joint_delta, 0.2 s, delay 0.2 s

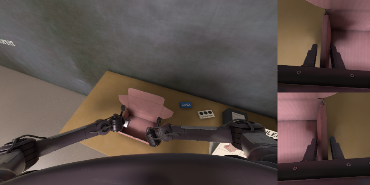R joints 31 37 -92 100 -24 -77 -50, 337 -142 30, 41 -26 -87, -37 -92 11, 27. L joints 28 36 -80 91 -7 -49 -117, 438 78 32, 49 -12 -86, -41 -90 -12, 28. Torso joints 922. Base. Camera 116 -4 803, 57 -4 -82, -7 -100 0

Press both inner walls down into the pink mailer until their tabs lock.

R522465443453541477515499 L503482455463579514472498 T497 B500500500
